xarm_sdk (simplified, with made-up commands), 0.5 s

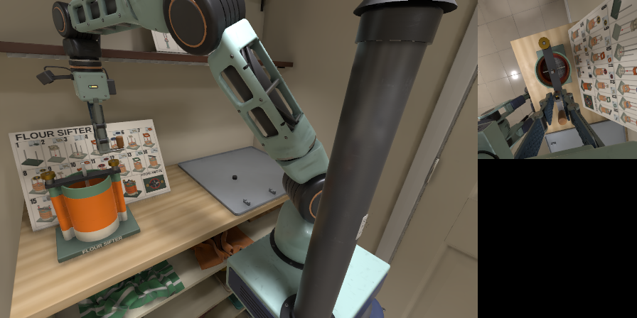R 489 296 276, 0 0 -100, 100 -1 0, 20. Base. Camera -167 374 499, 70 -59 -40, -63 -78 6
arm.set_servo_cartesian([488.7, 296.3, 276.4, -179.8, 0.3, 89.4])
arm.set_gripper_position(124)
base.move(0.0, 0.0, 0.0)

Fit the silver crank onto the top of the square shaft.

arm.set_servo_cartesian([490.6, 349.2, 270.1, -179.8, -0.1, 89.4])
arm.set_gripper_position(7)
base.move(-0.1, -0.1, 0.0)
